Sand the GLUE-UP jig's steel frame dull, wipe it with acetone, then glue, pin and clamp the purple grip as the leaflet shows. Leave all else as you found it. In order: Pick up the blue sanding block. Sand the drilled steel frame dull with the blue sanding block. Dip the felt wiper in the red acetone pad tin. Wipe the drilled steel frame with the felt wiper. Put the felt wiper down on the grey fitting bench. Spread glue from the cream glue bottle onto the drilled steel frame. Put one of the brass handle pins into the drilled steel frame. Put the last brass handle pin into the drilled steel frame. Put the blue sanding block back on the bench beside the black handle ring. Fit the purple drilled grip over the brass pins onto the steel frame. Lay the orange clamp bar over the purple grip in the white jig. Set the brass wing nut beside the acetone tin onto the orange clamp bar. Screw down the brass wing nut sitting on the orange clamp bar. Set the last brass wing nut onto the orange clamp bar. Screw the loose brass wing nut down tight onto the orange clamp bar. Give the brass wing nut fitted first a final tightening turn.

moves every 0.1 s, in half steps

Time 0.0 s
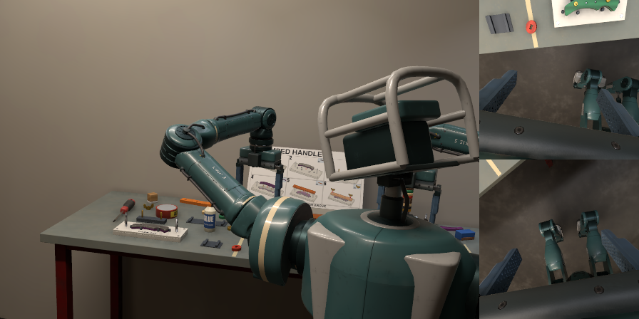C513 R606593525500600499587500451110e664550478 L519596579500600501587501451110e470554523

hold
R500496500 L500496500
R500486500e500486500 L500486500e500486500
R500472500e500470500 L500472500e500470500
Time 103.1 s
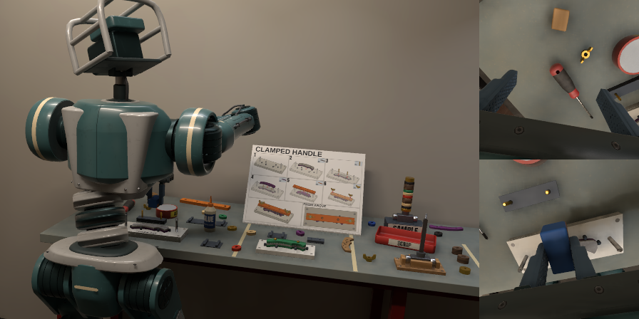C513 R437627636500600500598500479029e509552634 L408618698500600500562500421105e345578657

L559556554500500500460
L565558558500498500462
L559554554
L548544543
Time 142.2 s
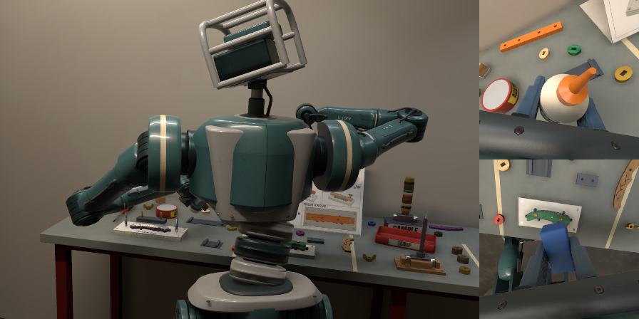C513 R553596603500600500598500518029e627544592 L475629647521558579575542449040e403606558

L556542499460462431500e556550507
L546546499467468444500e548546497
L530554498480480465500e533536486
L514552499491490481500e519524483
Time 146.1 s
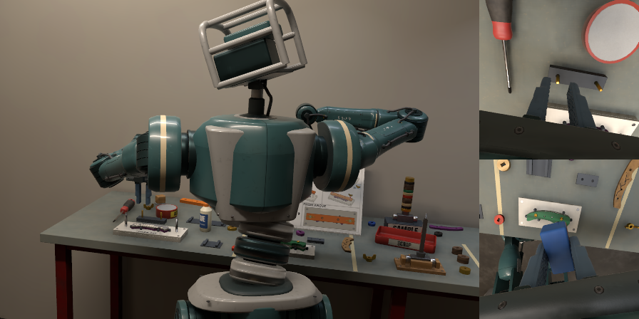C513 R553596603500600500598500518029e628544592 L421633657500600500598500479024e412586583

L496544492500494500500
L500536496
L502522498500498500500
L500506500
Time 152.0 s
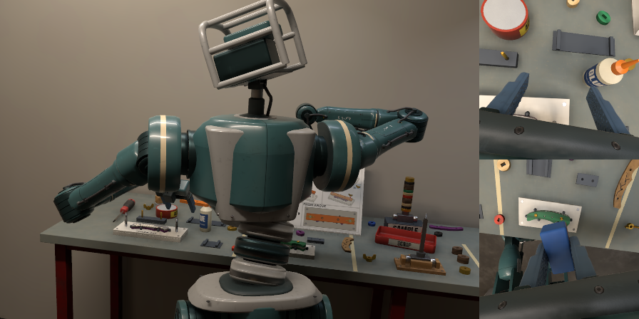C513 R553596603500600500598500518029e628544592 L457630636519582555595499469080e397603551

L583484453539510486500
L558488465529506492500
L525494485
hold
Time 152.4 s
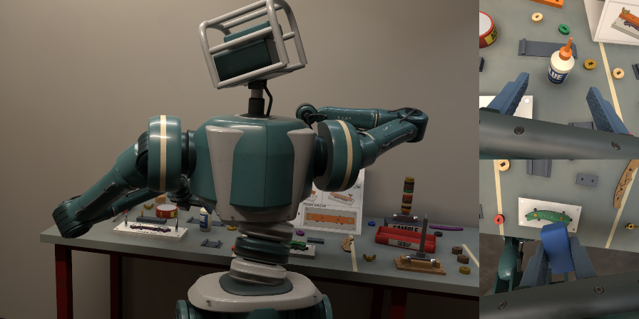C513 R553596603500600500598500518029e628544592 L472627627528564571593500463080e399609544

hold
hold
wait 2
L498500502
hold
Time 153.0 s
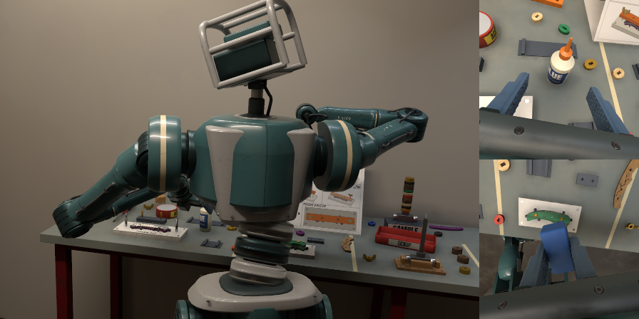C513 R553596603500600500598500518029e628544592 L472627628528565571593500463080e399609544

hold
L502504502
L507520516
L514534531500502500484
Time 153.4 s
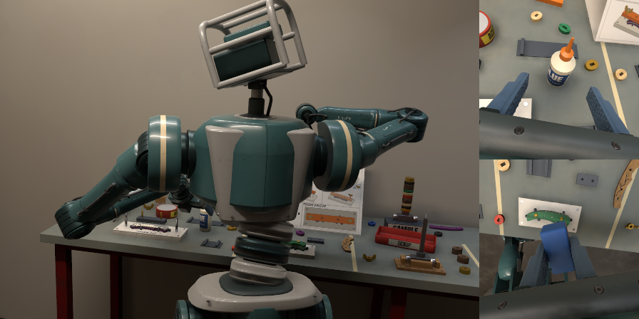C513 R553596603500600500598500518029e627544592 L473629629528565571593500463080e400610545

L518540539
L518542541
L518540541
L518536541
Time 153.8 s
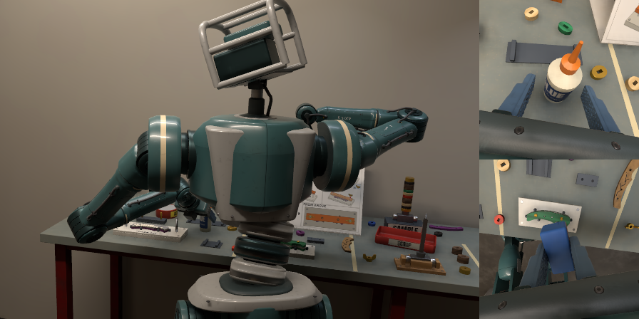C513 R553596603500600500598500518029e627544592 L477639639529565571593500462064e407615549

L516534539
L514530533
L509518519
L502506506
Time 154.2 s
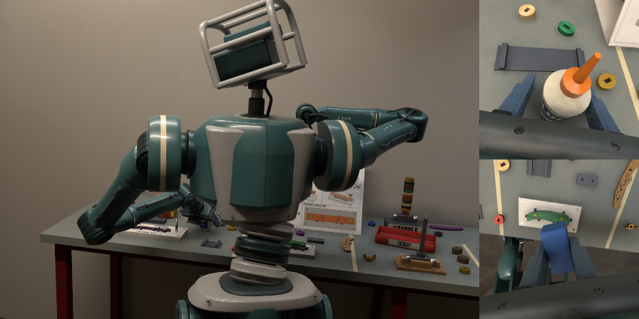C513 R553596603500600500598500518029e627544592 L480645645529565571593500462064e412617553

hold
L500498500500500500473
hold
hold
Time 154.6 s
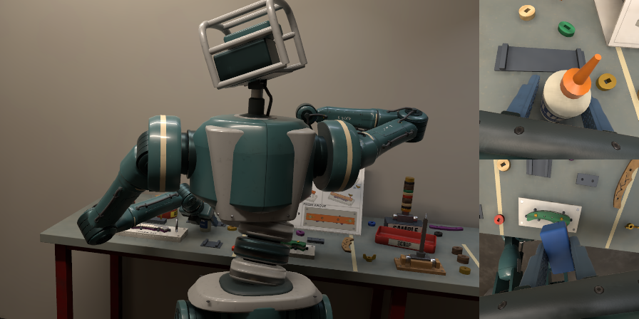C513 R553596603500600500598500518029e627544592 L479644645528565571593500462053e412617553

hold
hold
hold
hold
L500500500500500500497
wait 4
L498472500502500502500
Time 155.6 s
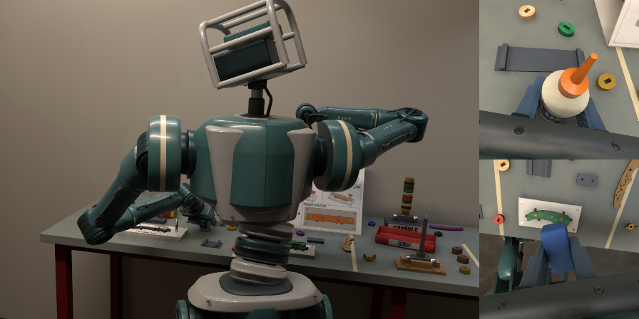C513 R553596603500600500598500518029e628544592 L479644645528565571593501462040e412617553

L494444498504506506500e481476517
L482442493509520525500e463456520
L469454486515536545500
L463464482521546557500
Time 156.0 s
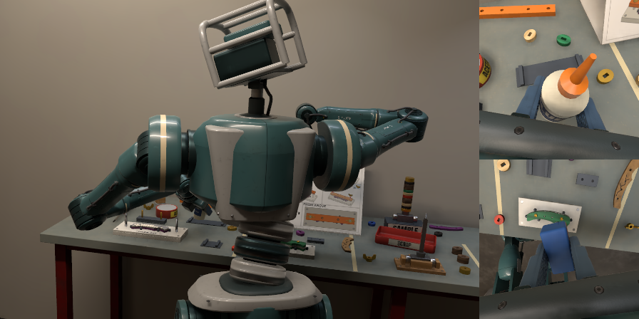C513 R553596603500600500598500518029e628544592 L476633644527565571584520450040e405609557

L459468480524552564500
L457468481524554566500
L455468481524554568500
L457472481522552565500
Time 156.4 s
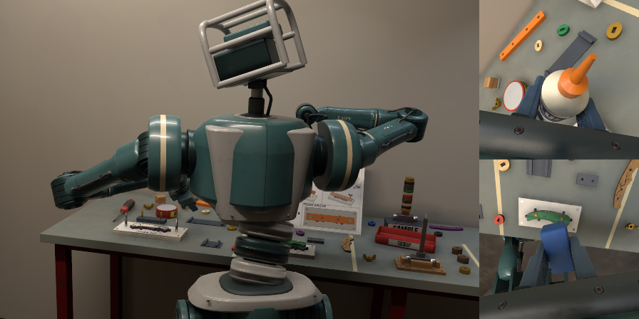C513 R553596603500600500598500518029e628544592 L465624639523565573529567431040e393594556

L457474481522552565500
L455478479522554565500
L455482479522554567500
L455488479520552567500
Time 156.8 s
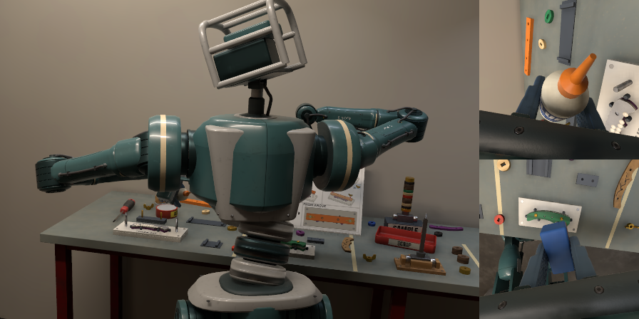C513 R553596603500600500598500518029e628544592 L457620635520564574473576441040e386582550

L453492479520552567500
L451496479520554567500
L449500479518552567500
L449504477518552567500
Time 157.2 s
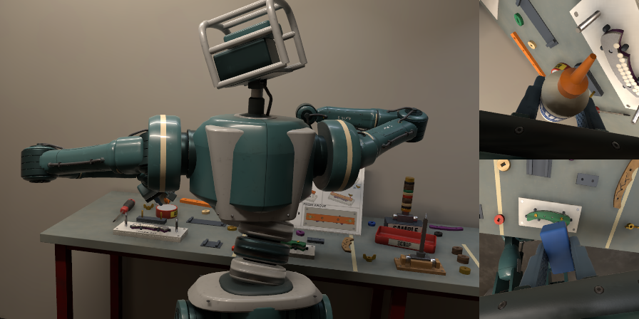C513 R553596603500600500598500518029e628544592 L444619629516563576415548479040e381573540

L449508477518552567500
L449508477518550567500
L455506479516546563500
L473504488510528539500
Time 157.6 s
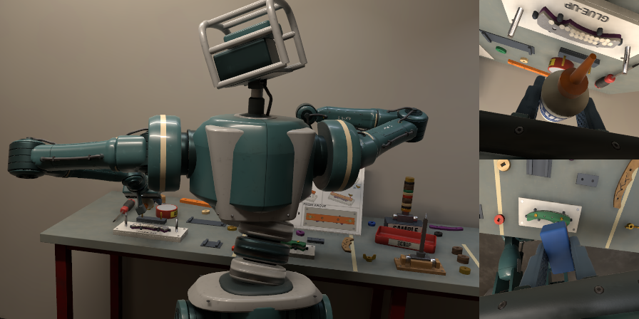C513 R553596603500600500598500518029e628544592 L434621625513562578401502515040e378567529

hold
hold
hold
L500500500500500500500
hold
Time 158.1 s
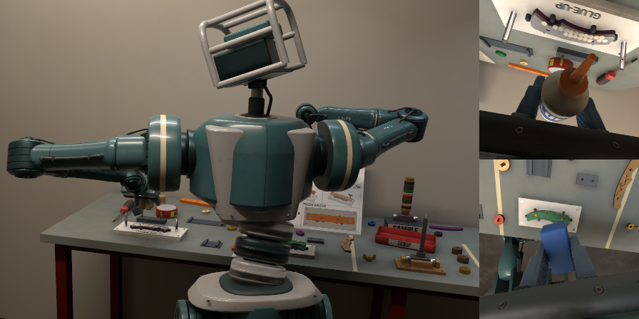C513 R553596603500600500598500518029e628544592 L434621625513561578401500517040e378567528

L505498516512500499493
L513494545532500494500e507536518
L518494563547500491500e511562521
L520492567553500489500e521588517
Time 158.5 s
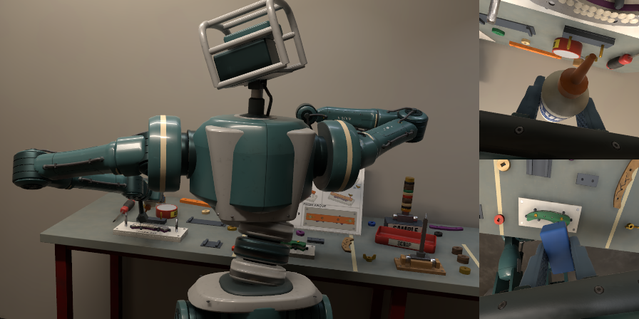C513 R553596603500600500598500518029e628544592 L436620635516539591402500517039e380575531

L520490563553498489500e531604512
L518494559549498491500e544616505
L517498555547498491500e560622498
L508516535532498494500e561602488
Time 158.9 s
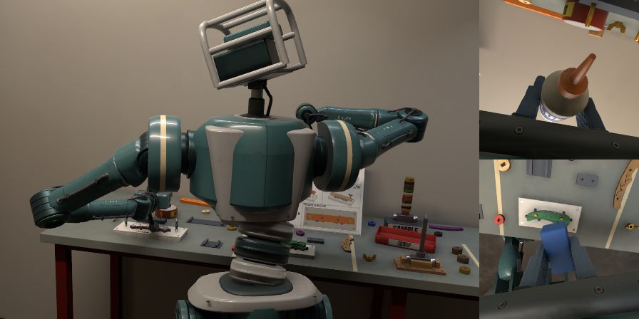C513 R553596603500600500598500518029e628544592 L441620648517503598401500517039e389599533

L501532512e543564485
L500532502e525534489
L500524500e512518497
L500514500e506508498
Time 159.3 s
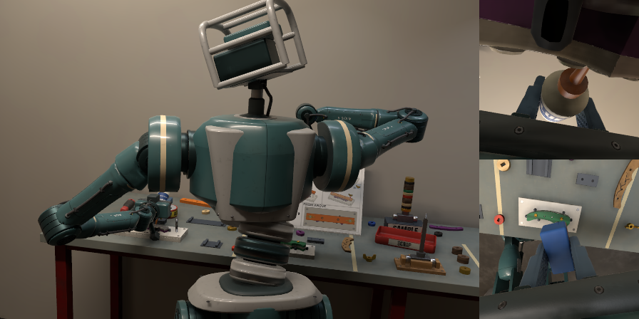C513 R553596603500600500598500518029e628544592 L440625648517501599401500517039e396609530

Le502502500
hold
hold
L500506500
hold
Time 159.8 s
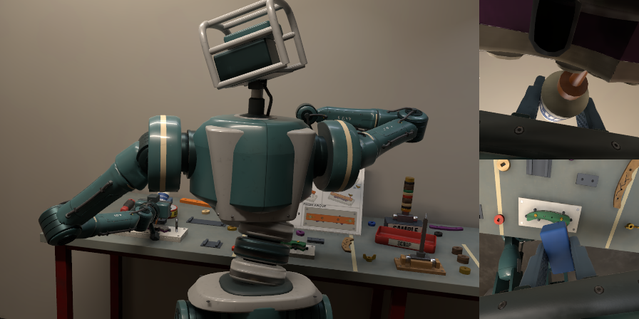C513 R553596603500600500598500518029e628544592 L440626649517501599401500517039e396609531

L500506498
hold
hold
hold
L500506498
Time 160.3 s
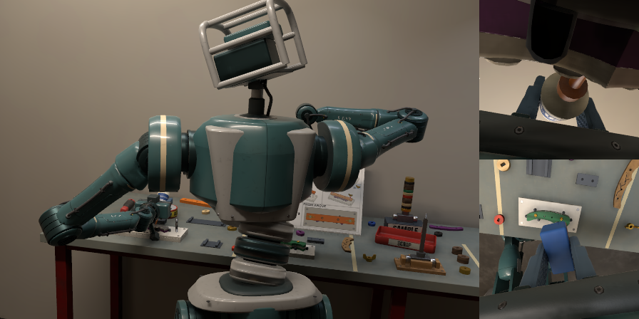C513 R553596603500600500598500518029e628544592 L440626649517501599401500517039e396609531

L500508498
hold
hold
hold
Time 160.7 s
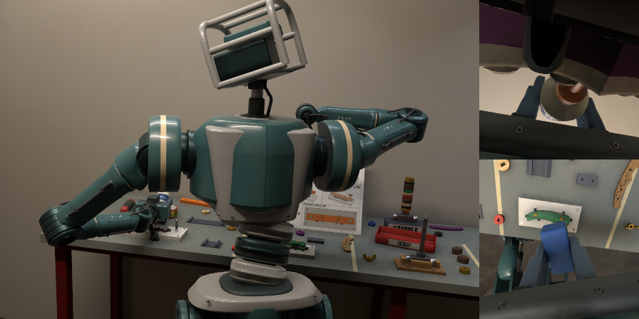C513 R553596603500600500598500518029e628544592 L440627649517501599401500517039e396609530

L502506498
hold
L500506498
hold
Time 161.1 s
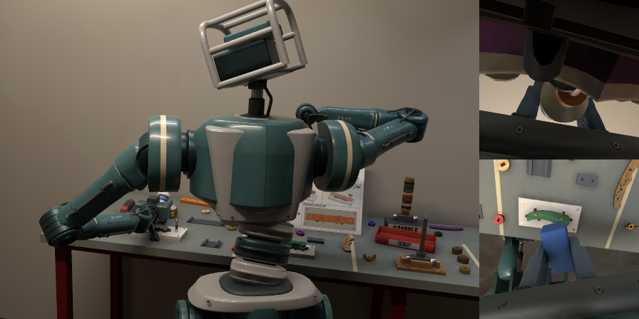C513 R553596603500600500598500518029e628544592 L440627649517501599401500517040e396610530

hold
hold
L502504500
L502506500
L502506498
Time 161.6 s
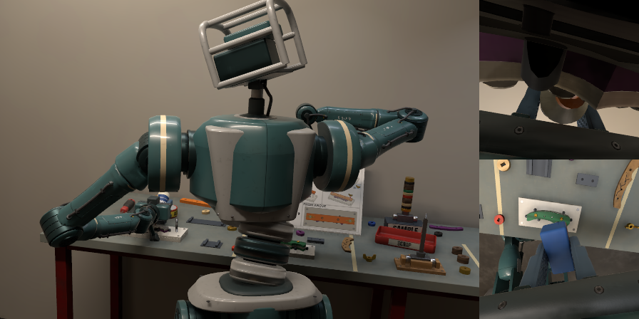C513 R553596603500600500598500518029e628544592 L440628649517501599401500517040e397610530

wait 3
L500504498
L500506498
hold
hold
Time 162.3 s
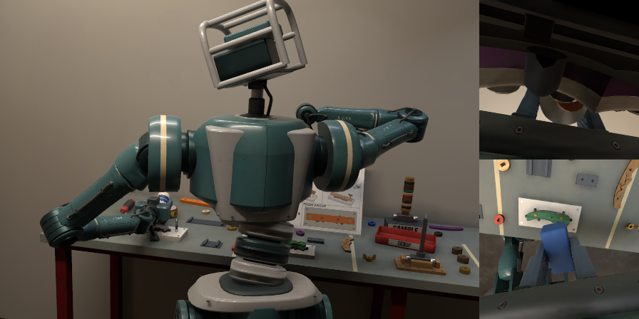C513 R553596603500600500598500518029e628544592 L440628649517501599401500517039e397610530

L500502500
L502500498502500500500
L508500498
L516500497
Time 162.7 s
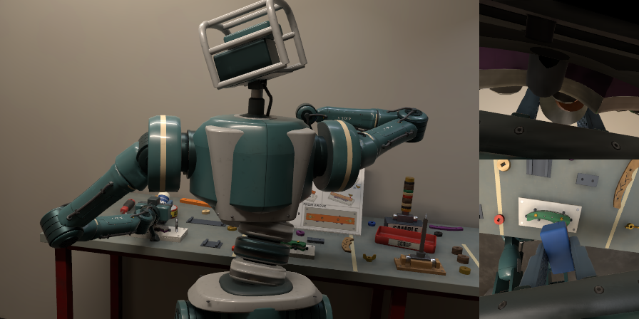C513 R553596603500600500598500518029e627544592 L441628648517501599401499517039e397610530

L520500497
L520500499
L520500497
L518500495
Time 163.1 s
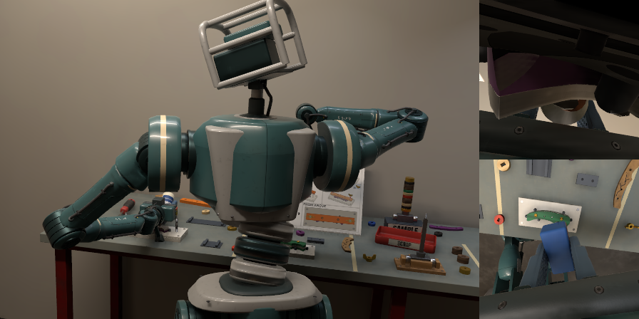C513 R553596603500600500598500518029e627544592 L444628648517501599401499517039e398611531

L523500491
L527500486
L531502480500498496500
L536502474
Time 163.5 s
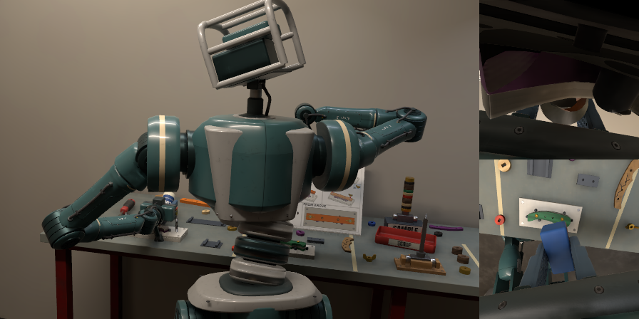C513 R552596603500600500598500518029e627544592 L445627648518500598402497518039e398611531

L536504466
L536502460
L536496460
L538490464
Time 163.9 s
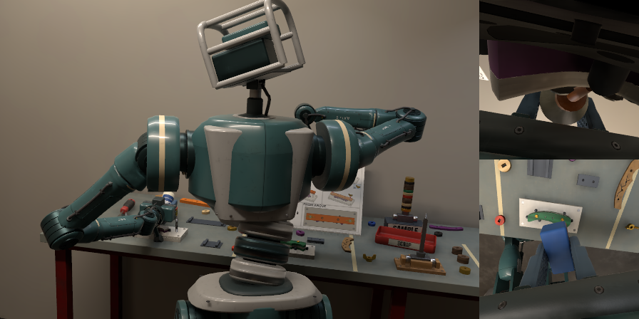C513 R552596603500600500598500518029e627544592 L445627647517498598402495517039e397611530

L540490468
hold
L538494470
hold
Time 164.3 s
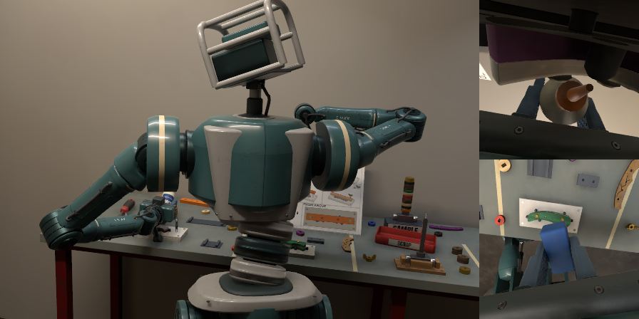C513 R552596603500600500598500518029e627544592 L445626646518497598402493517039e397611529

L538496472491498485507
hold
hold
Le506508492
Le515518485
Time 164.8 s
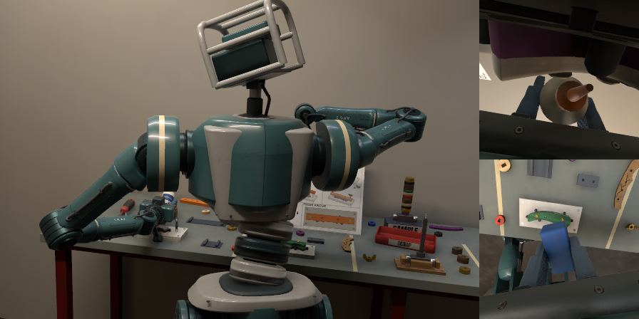C513 R552596603500600500598500518029e627544592 L445626646517498598402493517040e398611529

L538494474e519520483
L540472474491498483500e504504492
L540444474491498481500e484482507
L529436484488488469500
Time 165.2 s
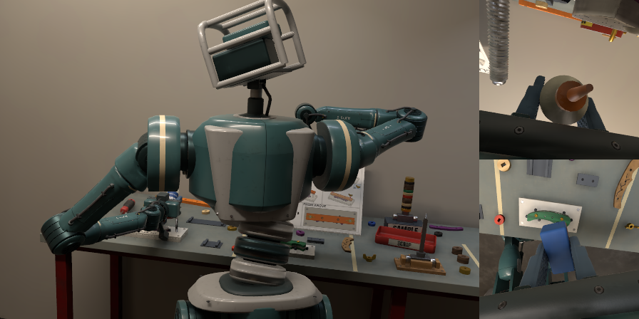C513 R553596603500600500598500518029e628544592 L450620643517500599401500517040e398612528

L514458503488488459500
L520474507484484441500
L530482506480480427500
L534490506479478421500
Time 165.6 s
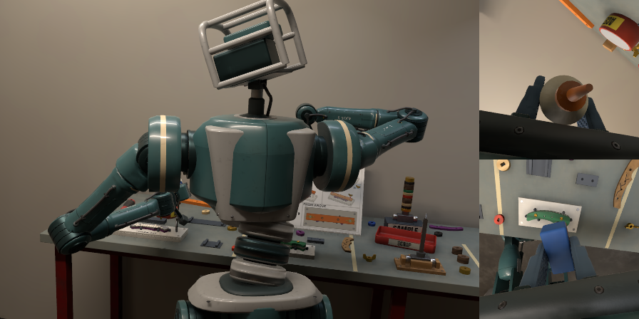C513 R553596603500600500598500518029e628544592 L454614643508506600407536505040e403616532

L534496508477476418500
L532500508479474419500
L532502506483474419500
L530508504485472419500
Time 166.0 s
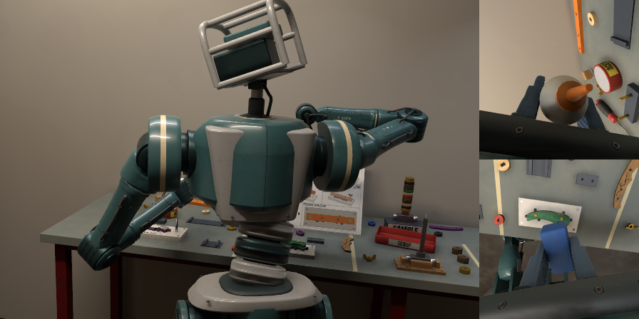C513 R553596603500600500598500518029e627544592 L462614645496522598455587479040e420628537

L528514506485468419500
L526520506487464419500
L524526503489460421500
L522530501491458423500e607514494
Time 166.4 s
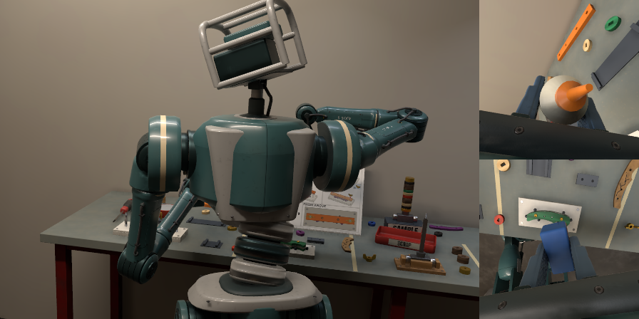C513 R553596603500600500598500518029e627544592 L468619646488537592521592466040e446636537

L522532501493456423500e566502508
L520534501494454426500e533498520
L522534501496452428500e518496527
L524532501498448428500e514494531
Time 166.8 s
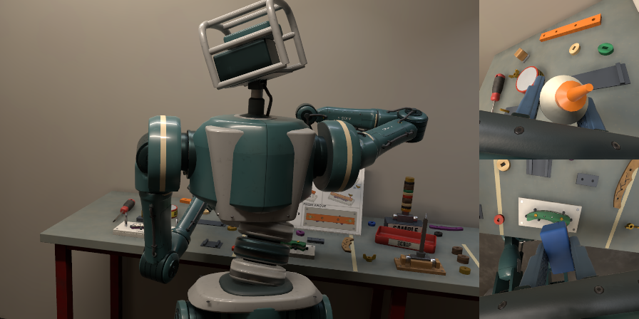C513 R553596603500600500598500518029e627544592 L473627646480549585577561482040e456636540

L522532501498446430500e512492531
L522534501498446430500e508492531
L522538501500448432500e502492530
L518544501499460450500e501496514
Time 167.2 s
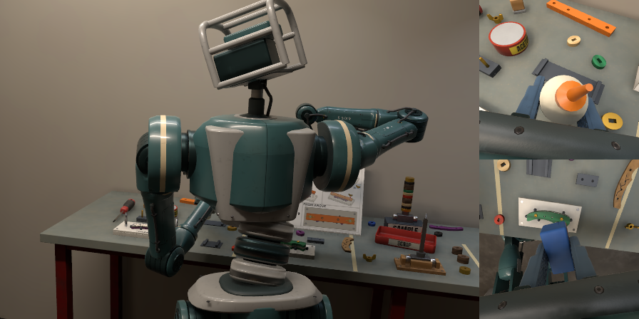C513 R553596603500600500598500518029e627544592 L478634646475561575597513521040e458634547

L512548501500478472500e496500500
L506546498501490486500e490502491
L500536500
L500520500
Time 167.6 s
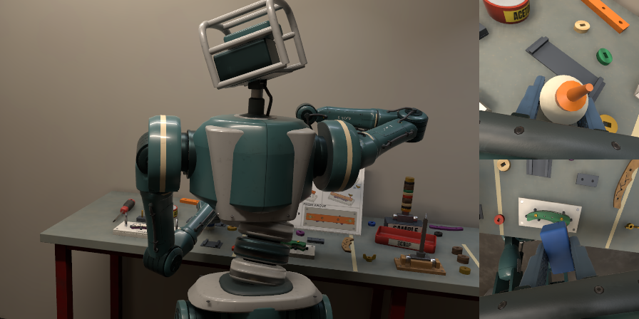C513 R553596603500600500598500518029e628544592 L479644646476564573595500532040e457634546

hold
L500506498
hold
L500506498498500500530
hold
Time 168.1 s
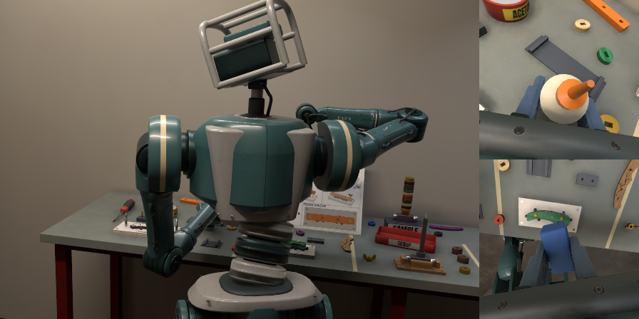C513 R553596603500600500598500518029e628544592 L479645646476564573595500532045e457634545

hold
hold
hold
hold
